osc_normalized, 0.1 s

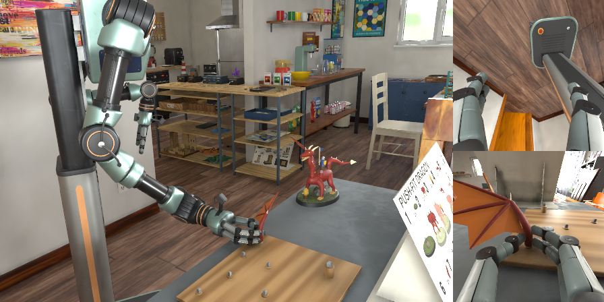R 311 -449 825, 61 -78 -11, -78 -62 4, 7, tips 0 -13 145, 12 11 147, -12 12 146. L 134 249 917, -23 -1 -97, -15 -99 5, 126, tips 0 75 145, 12 -74 147, -12 -74 147. Base. Camera -85 -1225 1323, 36 89 -29, 92 -38 -3

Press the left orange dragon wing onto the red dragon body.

[0.000, 0.000, 0.000, 0.000, 0.000, 0.000, 1.00, 0.000, 0.000, 0.000, 0.000, 0.000, 0.000, 0.000, 0.000, 0.000, 0.000, 0.000, 0.000, 0.000, 0.000, 0.000, -1.00, 0.000, 0.000, 0.000, 0.000, 0.000, 0.000, 0.000, 0.000, 0.000, 0.000, 0.000, 0.000]
